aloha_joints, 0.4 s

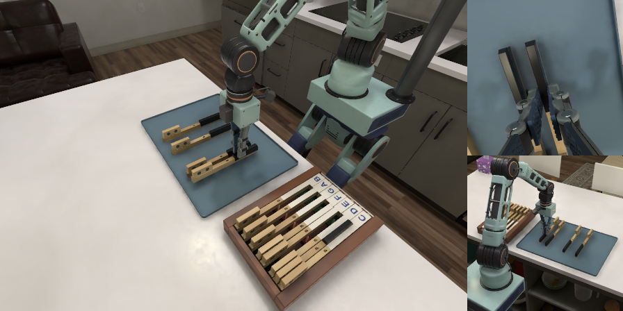R joints -16 27 -16 107 11 47 -8, 496 28 59, -1 0 -100, -5 100 1, 10. Torso joints 356. Base. Camera 770 459 562, -35 -60 -72, -86 51 -1
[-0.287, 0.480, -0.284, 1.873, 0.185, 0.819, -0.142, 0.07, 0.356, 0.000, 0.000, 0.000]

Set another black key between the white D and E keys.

[-0.386, 0.378, -0.286, 1.805, 0.132, 0.982, -0.002, 0.00, 0.356, 0.000, 0.000, 0.000]
